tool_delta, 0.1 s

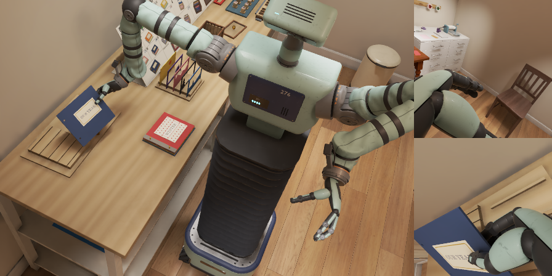R -298 1163 1110, -37 16 -92, -66 64 38, 0, tips 13 32 104, 20 44 105, 5 44 105. L 329 824 467, -81 44 -38, -46 -9 88, 81, tips 13 10 103, 18 -89 104, 3 -89 105. Base. Camera 1322, 9 76 64, 99 -11 0

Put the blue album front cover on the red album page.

R452465477501486536500t501509497i499496499m500496498 L500500500500500500500 B500500500
